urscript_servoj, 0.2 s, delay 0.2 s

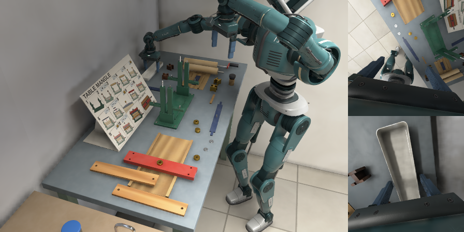R joints 67 64 -95 34 -73 70 -76, 406 -666 19, -3 3 -100, 67 -74 -4, 72. L joints 127 13 -90 93 -53 97 -98, 352 -9 420, 0 0 -100, 0 -100 0, 110. Torso joints 480. Base. Camera 1031 935 952, -35 -72 -61, -90 44 0
servoj([1.1772, 1.1241, -1.6640, 0.5875, -1.2747, 1.2243, -1.3221]) # right
rq_move(88) # right
servoj([2.2250, 0.2355, -1.5682, 1.6180, -0.9234, 1.6866, -1.7186]) # left
rq_move(0) # left
set_torso([0.480])
set_base([0.000, 0.000, 0.0000])

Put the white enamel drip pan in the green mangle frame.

servoj([1.1769, 1.1235, -1.6637, 0.5857, -1.2743, 1.2246, -1.3232]) # right
rq_move(153) # right
set_base([0.000, 0.000, -0.0002])
